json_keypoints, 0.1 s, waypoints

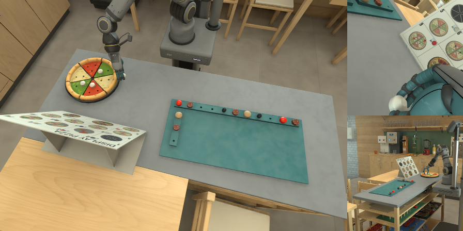R 425 -206 72, 0 0 -100, 94 33 0, 17, tips 13 25 104, 18 57 106, 3 53 105. Base. Camera 880 164 763, -40 -11 -91, -24 97 -1
{"arm": {"points": [424.9, -205.8, 191.9, 407.5, -211.6, 71.9, 442.4, -199.5, 71.9], "thumb": [13.0, 25.4, 104.4], "index": [18.0, 56.5, 105.5], "middle": [2.9, 53.3, 105.1]}, "base": [0.0, 0.0, 0.000]}

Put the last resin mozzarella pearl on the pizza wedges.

{"arm": {"points": [414.3, -299.1, 192.2, 403.4, -301.8, 72.2, 424.6, -296.2, 72.2], "thumb": [13.9, 37.8, 100.6], "index": [17.0, 48.3, 103.2], "middle": [3.2, 49.4, 103.8]}, "base": [0.0, -1.1, 0.000]}
